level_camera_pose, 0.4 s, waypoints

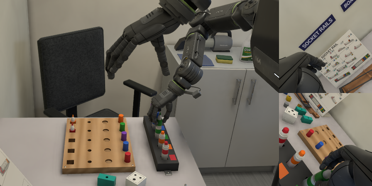R 118 618 1065, -2 100 2, -93 -2 -37, 21, tips 13 22 105, 20 56 105, 5 57 105, -8 35 52, -18 34 47. L 16 234 577, 0 100 0, 99 0 13, 81, tips 13 10 103, 18 -89 104, 3 -90 105, -11 -90 102, -24 -88 86. Base. Camera 720, 3 43 90, 100 -7 0
R529654516498600502407498463021t500500500i500500500m500500500r500500500l500500500 L504558394500600500599500513081t500500500i500500500m500500500r500500500l500500500 B500500500

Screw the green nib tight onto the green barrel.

R530654517496600499463498407027t500497500i500503500m500502500r500499502l500500501 L504558395
